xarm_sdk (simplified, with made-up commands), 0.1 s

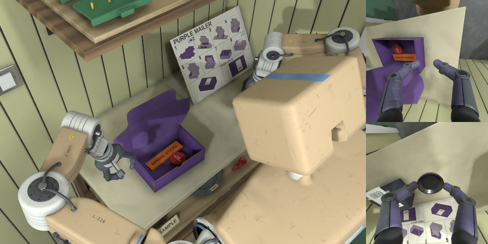R 473 -403 115, 21 -5 -98, 29 96 1, 51, tips 0 -27 146, 0 41 146. L 450 180 164, 1 -34 -94, -2 94 -34, 27, tips 0 22 146, 0 -22 147. Base. Camera -140 397 1053, 54 -41 -74, -60 -80 0
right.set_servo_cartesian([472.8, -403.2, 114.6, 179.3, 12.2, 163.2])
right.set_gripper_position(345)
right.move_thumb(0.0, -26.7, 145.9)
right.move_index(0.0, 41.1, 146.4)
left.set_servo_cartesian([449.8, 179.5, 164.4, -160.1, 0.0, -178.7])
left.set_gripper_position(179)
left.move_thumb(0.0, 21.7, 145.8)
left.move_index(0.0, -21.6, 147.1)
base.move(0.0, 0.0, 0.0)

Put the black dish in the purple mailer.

right.set_servo_cartesian([471.9, -353.4, 114.8, 178.5, 11.9, 166.2])
right.set_gripper_position(246)
right.move_thumb(0.0, -17.3, 143.7)
right.move_index(0.0, 24.6, 144.2)
left.set_servo_cartesian([449.9, 180.1, 164.3, -160.0, 0.0, -178.7])
left.set_gripper_position(183)
left.move_thumb(0.0, 21.8, 145.8)
left.move_index(0.0, -22.5, 147.6)
base.move(0.1, 0.1, 0.0)
